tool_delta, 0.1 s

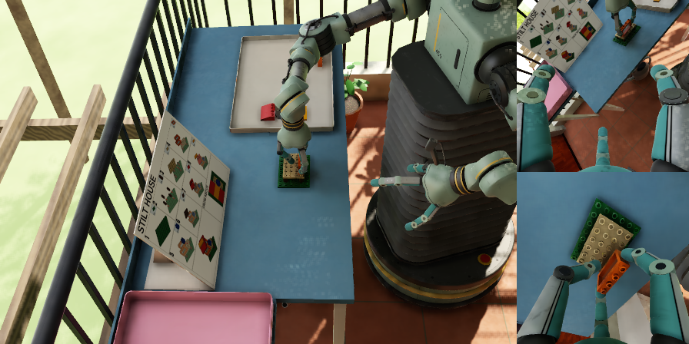R -3 1259 1124, 1 100 0, 100 -1 -8, 46, tips 0 -12 147, 37 17 148, -37 17 148. L 232 1053 821, -68 64 36, 49 2 87, 142, tips 0 82 147, 71 -41 147, -71 -41 147. Base. Camera 1332, -7 76 65, 100 9 0

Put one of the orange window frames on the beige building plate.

R500500506499500499485i483498497m517497497 L500500500 B500500500
